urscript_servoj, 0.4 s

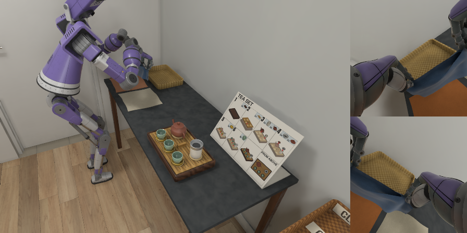R joints 64 20 -49 121 16 -106 54, 474 -33 937, 0 0 -100, 100 1 0, 0, tips 15 46 122, 22 55 126, 3 56 124, -12 50 122. L joints 50 30 -27 128 20 -103 40, 471 148 937, 0 -1 -100, -100 -2 0, 0, tips 17 -42 123, 22 -55 127, 4 -53 124, -13 -47 122. Torso joints 441. Base. Camera -65 -1518 1636, 38 72 -59, 89 -45 3
servoj([1.1193, 0.3437, -0.8509, 2.1094, 0.2736, -1.8559, 0.9478]) # right
rq_move(255) # right
set_thumb([0.015, 0.046, 0.122]) # right
set_index([0.022, 0.055, 0.126]) # right
set_middle([0.003, 0.056, 0.124]) # right
set_ring([-0.012, 0.050, 0.122]) # right
servoj([0.8793, 0.5186, -0.4716, 2.2352, 0.3563, -1.7903, 0.6984]) # left
rq_move(255) # left
set_thumb([0.017, -0.042, 0.123]) # left
set_index([0.022, -0.055, 0.127]) # left
set_middle([0.004, -0.053, 0.124]) # left
set_ring([-0.013, -0.047, 0.122]) # left
set_torso([0.441])
set_base([0.000, 0.000, 0.0000])

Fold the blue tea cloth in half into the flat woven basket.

servoj([1.1219, 0.3406, -0.8514, 2.1029, 0.2731, -1.8536, 0.9467]) # right
set_thumb([0.021, 0.079, 0.101]) # right
set_index([0.019, 0.028, 0.112]) # right
set_middle([0.004, 0.046, 0.119]) # right
set_ring([-0.012, 0.051, 0.122]) # right
servoj([0.8808, 0.5195, -0.4697, 2.2302, 0.3585, -1.7867, 0.6956]) # left
set_thumb([0.021, -0.079, 0.101]) # left
set_index([0.018, -0.023, 0.111]) # left
set_middle([0.005, -0.044, 0.119]) # left
set_ring([-0.012, -0.047, 0.122]) # left
